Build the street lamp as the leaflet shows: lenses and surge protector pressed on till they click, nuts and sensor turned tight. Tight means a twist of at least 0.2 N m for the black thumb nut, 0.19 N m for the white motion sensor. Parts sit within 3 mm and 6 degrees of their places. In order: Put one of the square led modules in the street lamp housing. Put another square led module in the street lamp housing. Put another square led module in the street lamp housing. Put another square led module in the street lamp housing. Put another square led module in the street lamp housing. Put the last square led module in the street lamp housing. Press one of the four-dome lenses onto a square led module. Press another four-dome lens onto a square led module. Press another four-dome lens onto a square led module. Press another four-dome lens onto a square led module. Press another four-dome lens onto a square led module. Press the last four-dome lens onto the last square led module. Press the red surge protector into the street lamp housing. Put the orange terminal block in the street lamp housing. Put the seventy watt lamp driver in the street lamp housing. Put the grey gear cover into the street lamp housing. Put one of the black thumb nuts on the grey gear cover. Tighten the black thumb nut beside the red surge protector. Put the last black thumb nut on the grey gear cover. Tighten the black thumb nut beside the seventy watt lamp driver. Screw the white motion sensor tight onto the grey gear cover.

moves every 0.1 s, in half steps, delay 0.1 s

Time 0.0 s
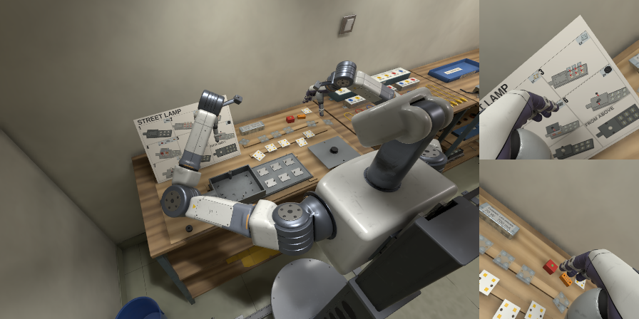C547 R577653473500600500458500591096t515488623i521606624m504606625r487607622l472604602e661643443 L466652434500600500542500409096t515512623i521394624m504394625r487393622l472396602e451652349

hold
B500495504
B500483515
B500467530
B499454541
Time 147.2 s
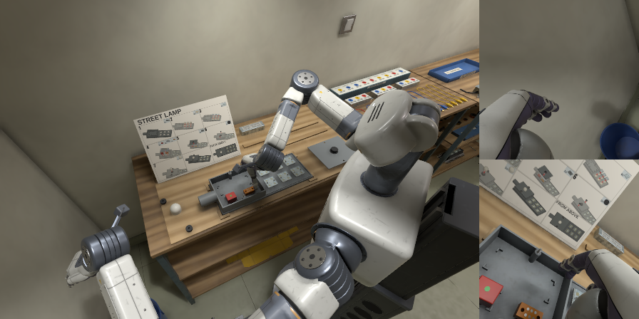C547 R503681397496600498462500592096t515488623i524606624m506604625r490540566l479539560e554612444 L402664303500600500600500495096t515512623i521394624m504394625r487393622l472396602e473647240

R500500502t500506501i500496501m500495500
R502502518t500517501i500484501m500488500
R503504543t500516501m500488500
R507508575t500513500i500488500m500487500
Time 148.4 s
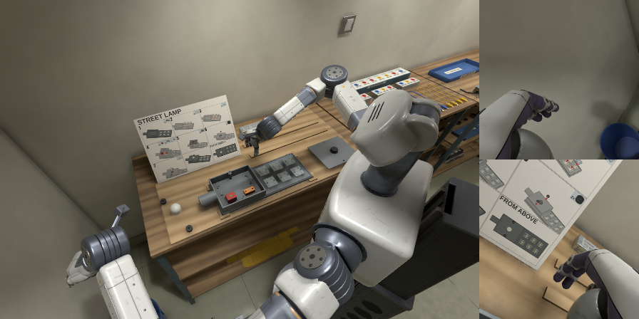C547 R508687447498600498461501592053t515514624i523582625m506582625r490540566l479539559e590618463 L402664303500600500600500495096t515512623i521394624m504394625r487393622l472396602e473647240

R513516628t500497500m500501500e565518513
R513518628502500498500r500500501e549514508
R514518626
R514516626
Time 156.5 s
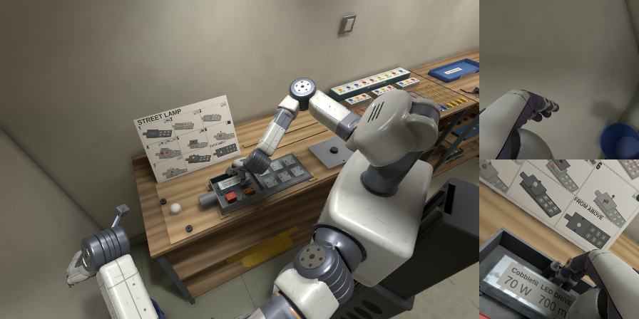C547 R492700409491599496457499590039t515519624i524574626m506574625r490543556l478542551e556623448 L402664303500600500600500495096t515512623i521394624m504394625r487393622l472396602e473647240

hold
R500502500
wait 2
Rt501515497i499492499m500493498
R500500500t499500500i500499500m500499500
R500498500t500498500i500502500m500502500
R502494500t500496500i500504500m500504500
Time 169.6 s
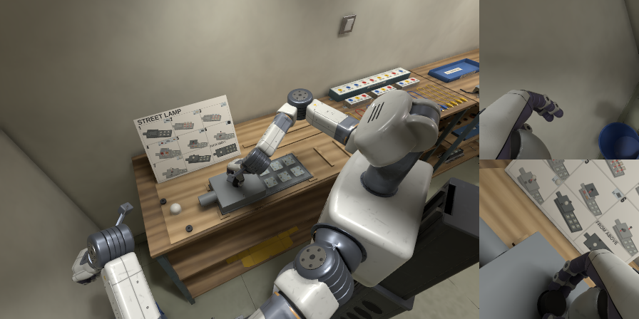C547 R490693401500600500436500577027t516525625i525567626m506567626r490543556l478542551e555633448 L406666307500600500600500497078t515500624i524410625m506406625r490460567l479461560e472648241

R502486500t499492500i499509500m500510500r500499502l500499501 L567550586500478500500t500487500i500512500m500512500
R502470502t499492500i499509500m500508500r500496504l501497503 L572556595500474500500t500488500i500512500m500512500
R512458516t500495500i499506500m500504500r500499505l501498505 L574556595500472500500t500489500i500510500m500512500
R530460536t500499500i500501500r500499503 L574556595500472498500t500491500i500505500m500505500
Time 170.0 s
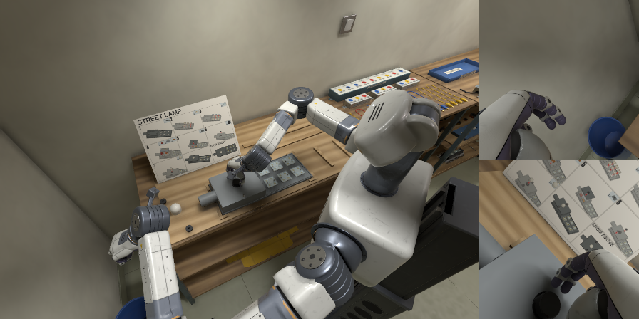C547 R491688402500600500436500577044t515517624i524576626m506576625r490541559l479539554e556630449 L419677325499600500599501514049t515486624i524423626m506420625r490460566l479461560e467658253

R553464560r500501505l500500502 L574556595500472498500t500498500i500503500m500505500e473532594
R571468581500498500500t500501500l500501503 L572556595500472498500t500497500m501503500e470500587
R584468592 L572554593498474500500t500497499i500503499m500503499r500500499e464466584
R594470595500496500500r500500502l500500503 L570556591500476500500t501483496i499510498m500508497r500500497l500499498e464452586
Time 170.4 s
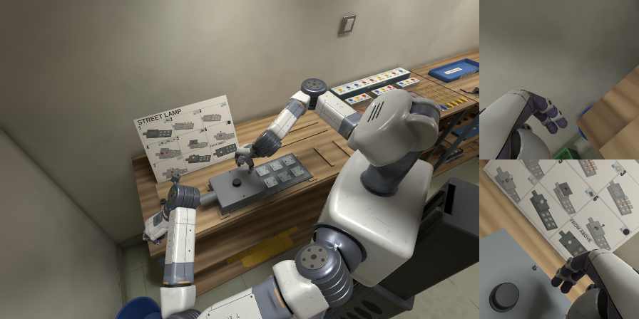C547 R503681416500600500435500576042t515518624i524575626m506575625r490541564l478540557e574626460 L434688343500600500595500532040t515481624i524427625m506426625r490460566l479461560e462660271

R598472594500496500500 L560552577500480500500t500495500i500503500m500503500r500500499l500500499e473458581
R602474590500496498500r500499501 L544546555500486498500t500503501i500497501m500499501r500500501e485476565
R605476585500496498500r500499501l501500501 L528532533500492498500l500500501e493492541
R610476579500496500500 L514516516e498498520
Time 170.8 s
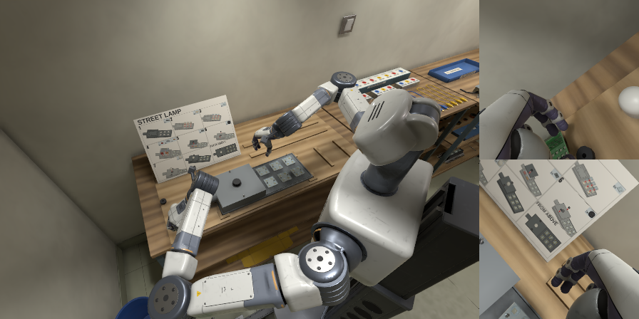C547 R524676434500600500433500574042t515518624i524575626m506575625r490541566l478539559e607626466 L443697356500600500591500542036t515478624i524428625m506427625r490460566l479461559e458654284

R612478573500496500500 L506504505i500499500
R617480570500496500500 L500500500500500500500
R619482566
R624482563500498498500
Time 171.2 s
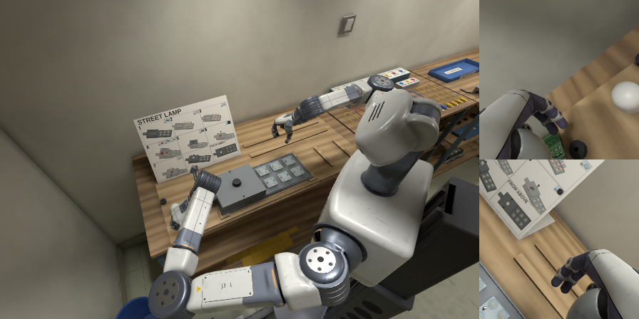C547 R546672448500600500431500572042t515518624i524575626m506575625r490540566l479539560e642630459 L444697356500600500591500542038t515480624i524427626m506427625r490460566l479461560e458654285

R625484555500496498500
R623486550
R610490541500498500500e610538398
R587496532e578534416
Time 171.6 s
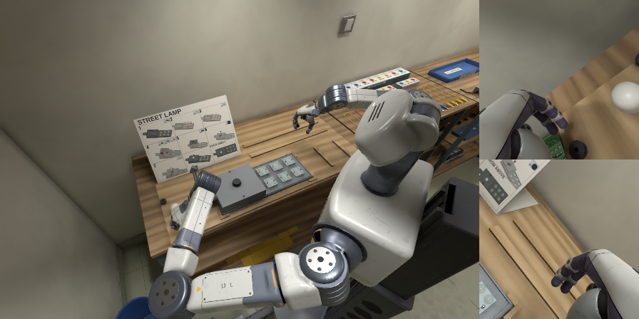C547 R570669457500600500430500571042t515518624i524575626m506575625r490540566l479539560e669637439 L444697356500600500591500542038t515480624i524427626m506427625r490460566l479461560e458654285

R556502521e545524445
hold
R506502503
R500500500
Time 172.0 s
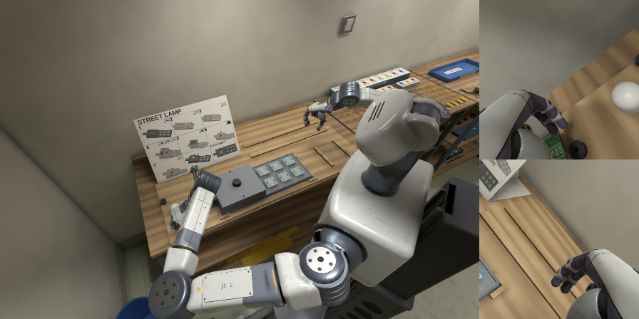C547 R577669460500600500429500571042t515518624i524575626m506575625r490540566l479539560e675640432 L444697356500600500591500542038t515480624i524427626m506427625r490460566l479461560e458654285

hold
hold
L500512498e498494498
L500526496e497486494
L498538496e496486496
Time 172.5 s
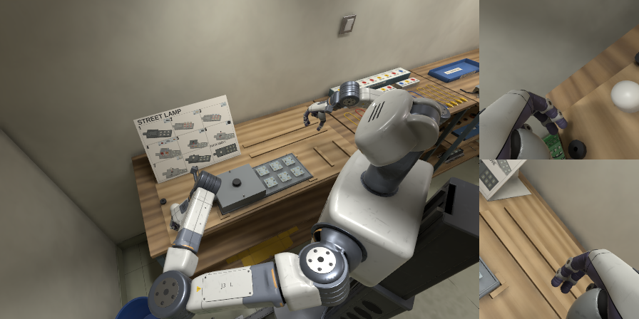C547 R577669460500600500430500571042t515518624i524575626m506575625r490540566l479539560e675641432 L444700356500600500591500542038t515480624i524427626m506427625r490460566l479461560e457653284

L500540498e498490500
L500538498e500498502
R500500500500498500500 L500530500e500500500
L500518500e500502498
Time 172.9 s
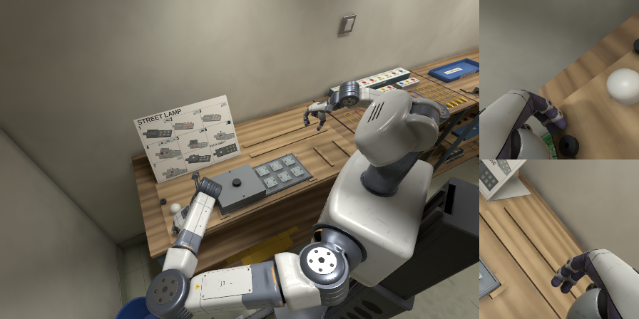C547 R577669460500600500429500571042t515518624i524575626m506575625r490540566l479539560e675641432 L444707355500600500591500542038t515480624i524427626m506427625r490460566l479461560e457652284

Le500502498
hold
hold
L500500500t500494500i500505500m500505500
hold
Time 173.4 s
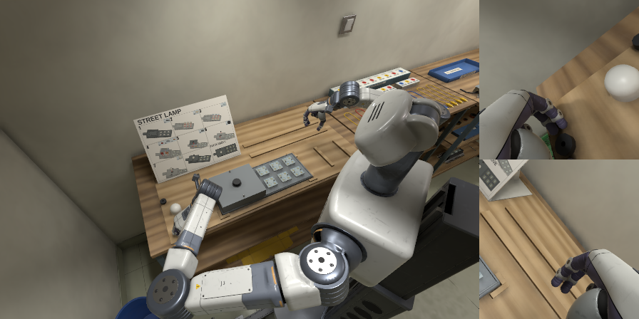C547 R577669460500600500429500570042t515518624i524575626m506575625r490540566l479539560e675641432 L444708356500600500591500542037t515479624i524428626m506427625r490460566l479461560e457652284

Li500506500m500505500
Lt500496500i500506500m500505500
Lt500496500i500506500m500505500
Lt500496500i500506500m500505500
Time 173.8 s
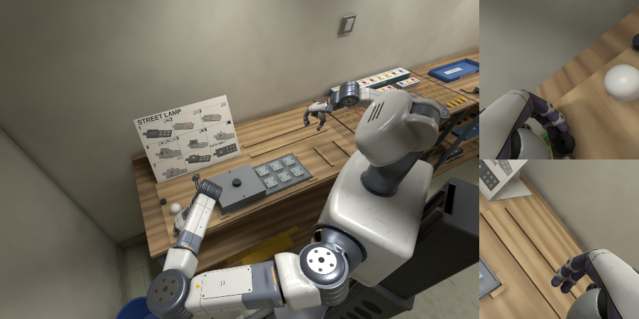C547 R577669460500600500429500570042t515518624i524575626m506575625r490540566l479539560e675641432 L444708356500600500591500542023t515473625i524435626m506434625r490460566l479461560e457652284

Lt500501500i500501500m500505500
Lt500501500m500505500
Lt500496499i500504499m500501499
Lt501489498i499506499m500501499r500500498l500500498
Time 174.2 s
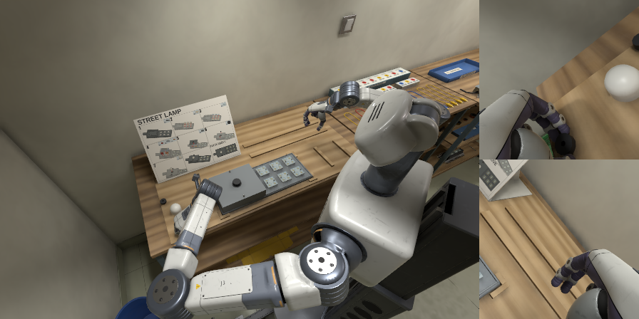C547 R577669460500600500429500570042t515518624i524575626m506575625r490540566l479539560e675641432 L444708356500600500591500542022t515474625i524437626m506438626r490460566l479461560e457652284

Lt500488498r500500497l501500497
Lt501488497i499506498m500503498
Li499507498m500504498r500500497l501499497
Lm500505498r500500497
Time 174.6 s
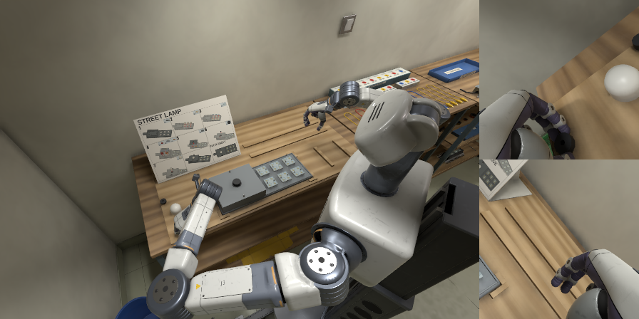C547 R577669460500600500429500570042t515518624i524575626m506575625r490540566l479539560e675641432 L444708356500600500591500542020t515472624i524437626m506437625r490460563l479461557e457652284

Lt502489497l501500498
Lr500500497l500500498
Lt502488497l500500498
L500498500i499508498r500499497l500500498
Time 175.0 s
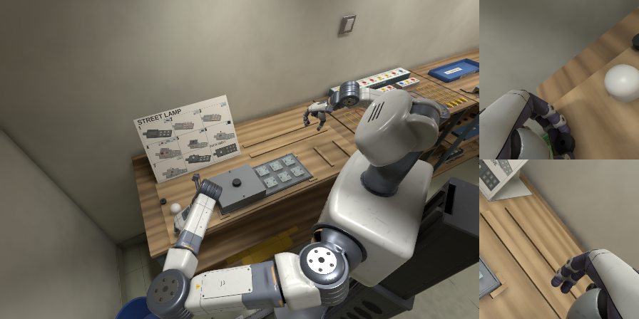C547 R577669460500600500429500570042t515518624i524575626m506575625r490540566l479539560e675641432 L444708356500600500591500542020t515472624i524437626m506437625r490460560l479460554e457652284

L504482502l500499498
L511462505m500505498r500499498e495478507
L536444520t501487496i498508497r500499498e489448527
L563438533l500499499e488432551
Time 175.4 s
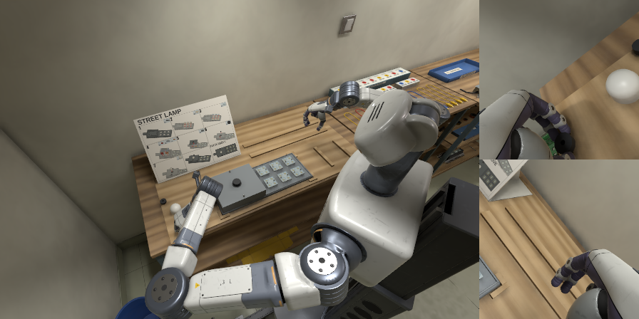C547 R577669460500600500429500570042t515518624i524575626m506575625r490540566l479539560e675641432 L446702357500600500591500542019t515472624i524437626m506437625r490459557l478459552e456648286

L585440546502500500500t502486496i498509497m499506498r500499499e492420572
L597448551t502485496r499499499e498420586
L601458554r499498499e509420598
L604462556500500500500e518418605
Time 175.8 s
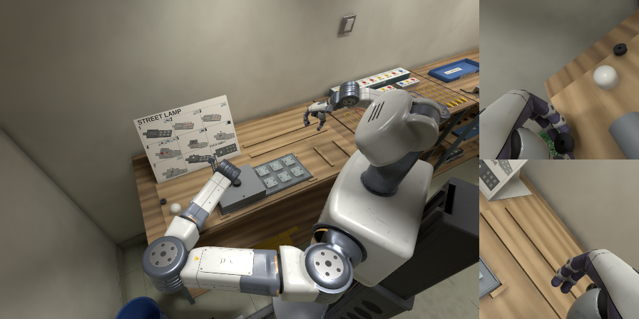C547 R577669460500600500429500570042t515518624i524575626m506575625r490540566l479539560e675641432 L464691367499600502591500542019t515472624i524437626m506438625r490458556l478458551e456632302

L606468557502500500500e530414606
L608472559502500500500e544410610
L606478557502500500500e556414609
L599482554e567418602
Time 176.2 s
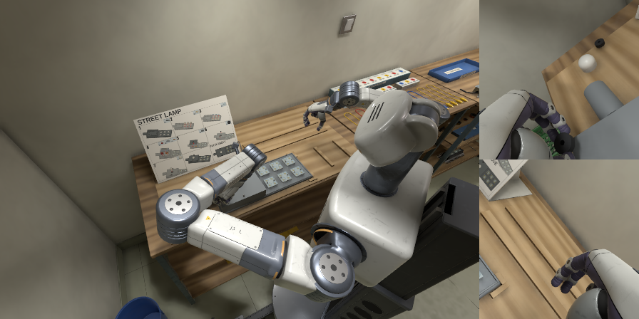C547 R577669460500600500429500570042t515518624i524575626m506575625r490540566l479539560e675641432 L485685378498600503591501542019t515472624i524437626m506438625r490457556l478458551e464615324

L578492541e561436580
L557500531e546464556
L530502516
hold
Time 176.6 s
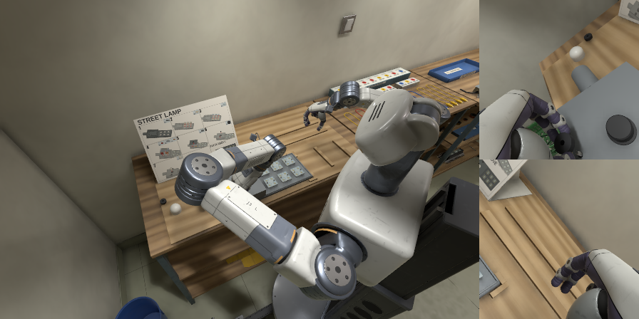C547 R577669460500600500429500570042t515518624i524575626m506575625r490540566l479539560e675641432 L498685384498600503591501542019t515472624i524437626m506438625r490457556l478458551e473607336

hold
hold
hold
L500510502
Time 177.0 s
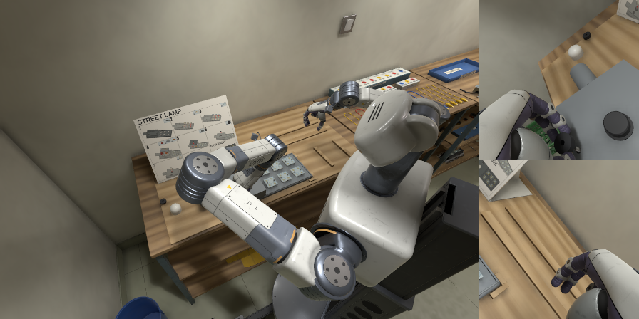C547 R577669460500600500429500570042t515518624i524575626m506575625r490540566l479539560e675641432 L498685384498600503591500542019t515472624i524437626m506438625r490457556l478458551e473607336

L498518500498500500500
L498524500496500498500
L498522500494500497500
L498516500
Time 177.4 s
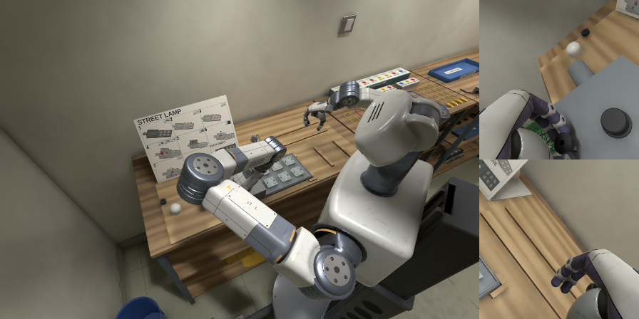C547 R577669460500600500429500570042t515518624i524575626m506575625r490540566l479539560e675641432 L497689384500600501591500542019t515472624i524437626m506438625r490457556l478458551e473610337

L498512500
L500510500
L500512500
L500508500
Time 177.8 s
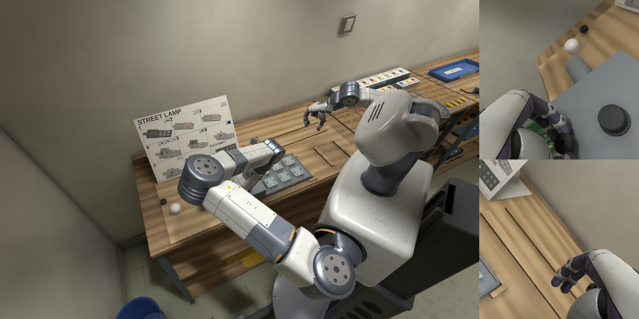C547 R577669460500600500429500570042t515518624i524575626m506575625r490540566l479539560e675641432 L497691384500600500591500542019t515472624i524437626m506438625r490457556l478458551e473611338

hold
hold
L500504500t501489498i499507498m500504499
L498508498t500496499i500502499m500501499
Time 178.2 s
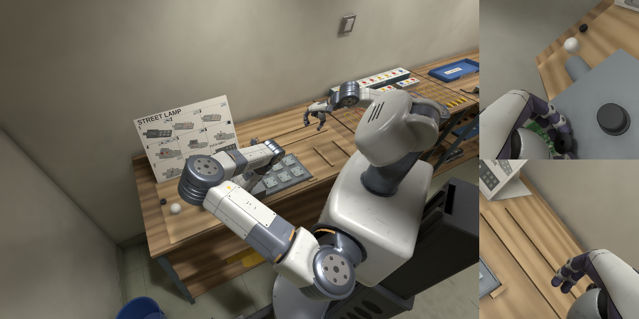C547 R577669460500600500429500570042t515518624i524575626m506575625r490540566l479539560e675641432 L497691384500600500591500542019t515472624i524437626m506438625r490457556l478458551e473611338

L496508498t500501500i500499500m500499500
L494504495t500503500i500497500m500497500
Lt501504500i500494500m500495500
Lt501507500i500490500m500492500r500502504l501502502
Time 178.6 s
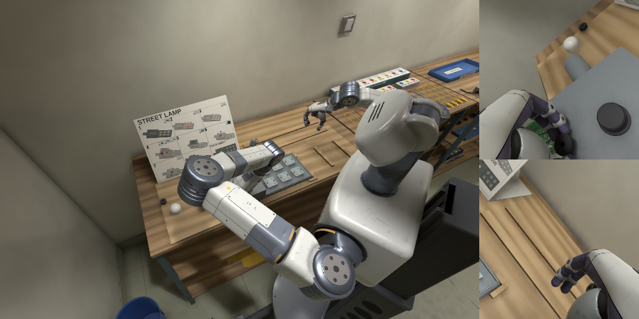C547 R577669460500600500429500570042t515518624i524575626m506575625r490540566l479539560e675641432 L497692384500600500591500542026t515476625i524435626m506435625r490457556l478458551e472612337

Li500493500r500501503l501503503
Lr500502507l500502506
Lt500499500m501498500r500500504l500500504
L497498488r500500503l500500503
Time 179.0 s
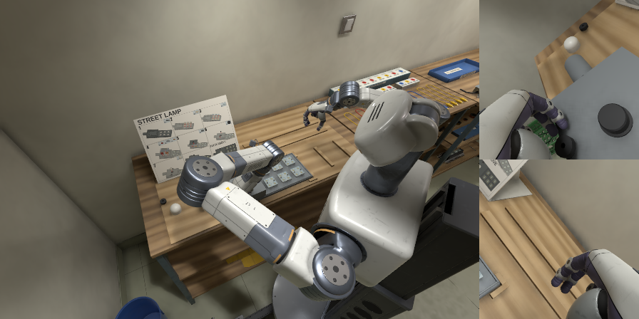C547 R577669460500600500429500570042t515518624i524575626m506575625r490540566l479539560e675641432 L497693384500600500591500542038t515481624i524428626m506428625r490459562l478461556e472612337

L490498465r500500502l501500502
L475498457r500500502
L455500469r500500502l501500502
L446500496t500497500r500500502
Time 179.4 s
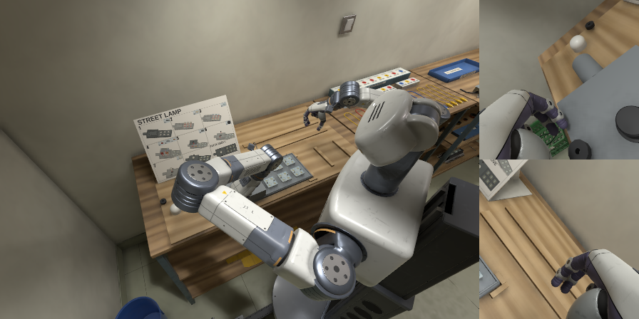C547 R577669460500600500429500570042t515518624i524575626m506575625r490540566l479539560e675641432 L492692377500600500591500542039t513482625i524428626m507428625r490459564l479461558e468611331

L455502527t502496500l500500501
L480502548r500501501e512500521
L516502554t505498500
L544500537t505502500
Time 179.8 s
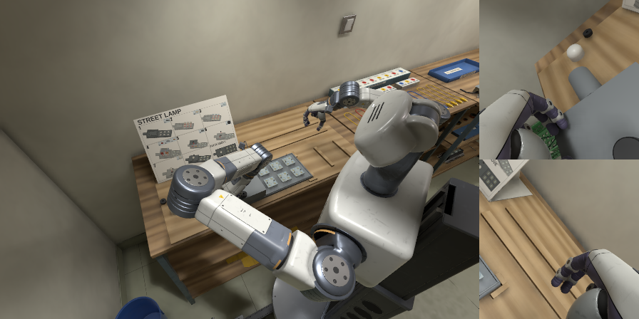C547 R577669460500600500429500570042t515518624i524575626m506575625r490540566l479539560e675641432 L487692383500600500591500542030t514472624i524428626m507428625r490459566l478461559e469611332

L560500507t503506500
L549502475t499509501
L524502452t496509501
L488502448t492505501
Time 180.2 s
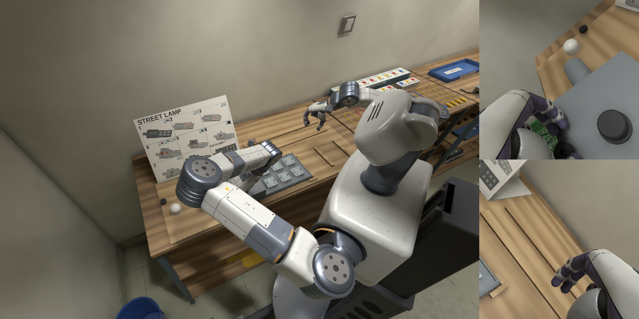C547 R577669460500600500429500570042t515518624i524575626m506575625r490540566l479539560e675641432 L496692382500600500591500542039t521482625i524428626m507428625r490460566l478461559e471612335

L458500463t493500500
L446502494t494495499
L455502527t498492499
L481500546t502492499e512500521
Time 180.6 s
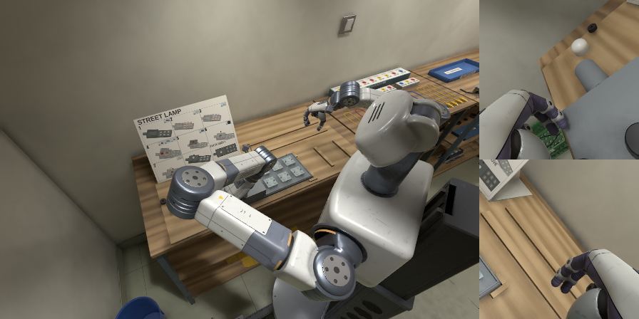C547 R577669460500600500429500570042t515518624i524575626m506575625r490540566l479539560e675641432 L487692378500600500591500542039t508481624i524428626m507428625r490460566l478461559e467612329

L516500552t507495500e525498543
L544502537t508501501e525502545
L559502509t506507502
L549502477t501512503
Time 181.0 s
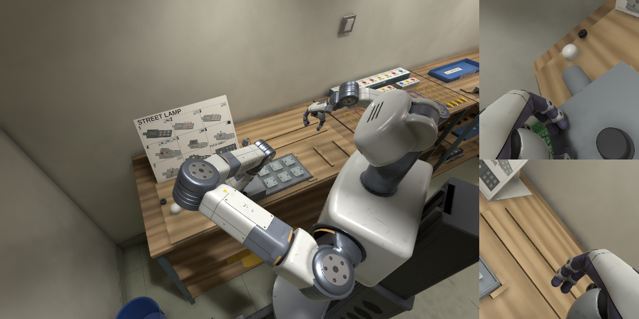C547 R577669460500600500429500570042t515518624i524575626m506575625r490540566l479539560e675640432 L492692385499600500591500543026t521469622i524428626m507428625r490460566l478461559e471612336

L526502451t496513503
L490502447t491509501
L458502461t491501500
L446502494t493496499
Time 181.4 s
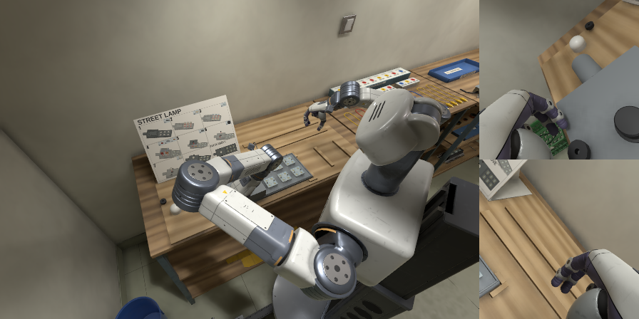C547 R578669460500600500429500570042t515518624i524575626m506575625r490540566l479539560e675640432 L492692377500600500591500542045t515488625i524428626m507428625r490460566l478461559e468611331

L455502527t497493499
L482500548t502492499
L516500554t507494500e523504543
L544502537t508500501e527502545
